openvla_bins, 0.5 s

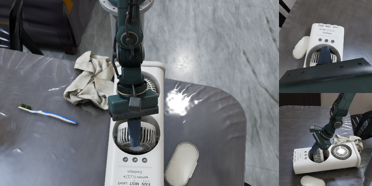R -11 118 803, 4 93 36, -95 15 -28, 0. Camera 853, 1 -54 -84

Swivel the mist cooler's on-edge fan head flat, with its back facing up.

129 102 139 128 128 128 1
